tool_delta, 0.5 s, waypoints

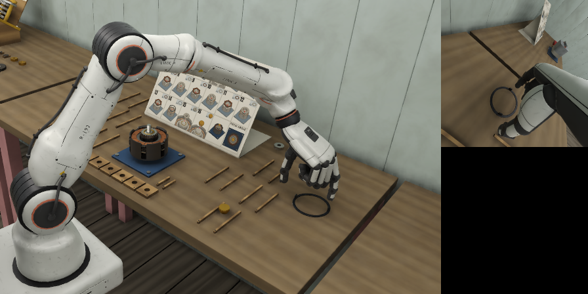R 292 739 1068, -1 100 1, 88 1 -48, 77, tips 21 -1 177, 22 134 178, 9 61 105, -14 57 94, -30 56 84. Base. Camera 802, 4 51 86, 100 -7 0

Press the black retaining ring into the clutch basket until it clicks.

R503522510498499499499t500500500i500500500m500499499l500500499 B500500500
